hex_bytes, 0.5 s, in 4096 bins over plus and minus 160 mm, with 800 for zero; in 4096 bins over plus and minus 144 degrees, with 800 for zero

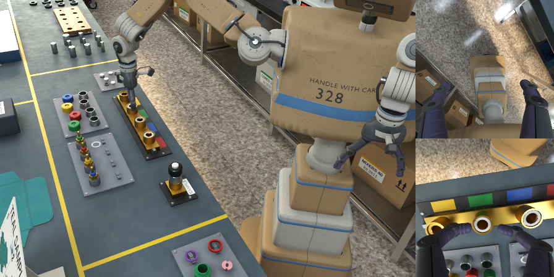R -240 777 1143, 1 100 0, 27 0 -96, 42, tips 0 -29 130, 0 29 131. L 420 635 693, 0 100 0, -99 0 15, 126, tips 0 75 146, 0 -74 147. Base. Camera 828, 2 63 78, 100 -4 0

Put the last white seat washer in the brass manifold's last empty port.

5DFA08771800800800ACE800800800800800800800800800800800800000800800800800800800800800800
